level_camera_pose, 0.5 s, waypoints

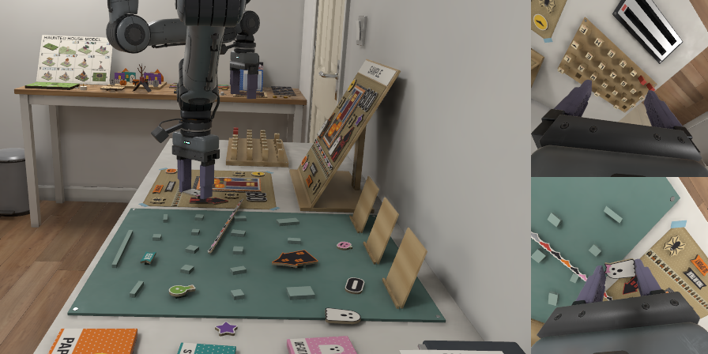R -136 360 1092, 0 100 0, -80 0 60, 53. L -60 222 1648, 0 100 0, -53 0 85, 94. Base. Camera 1214, 1 29 96, 100 -4 0
R466590523500600500420500560053 L485555662500600500447500585094 B500500500

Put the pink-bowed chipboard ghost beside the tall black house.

R467596550500600500400500501048
